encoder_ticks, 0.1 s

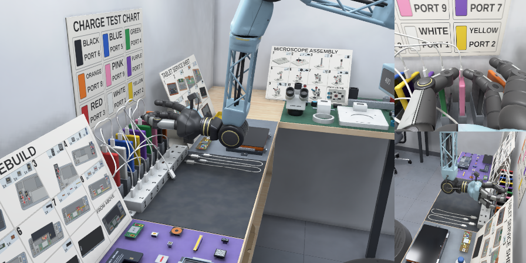R joints -7 69 -13 108 16 -87 104, 879 -106 172, 97 -23 6, -23 -97 -7, 6, tips 0 -14 174, 30 73 178, 0 15 175, -30 72 178. Torso joints 590. Base. Camera 640 1054 574, 7 -93 -36, -100 -8 1
1967,2838,1902,3279,2234,1055,3236,6,0,-14,174,30,73,178,0,15,175,-30,72,178,590,0,0,2048

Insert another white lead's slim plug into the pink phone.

1964,2830,1907,3317,2237,1024,3240,11,0,-14,174,30,73,178,0,22,176,-30,73,178,590,0,0,2048
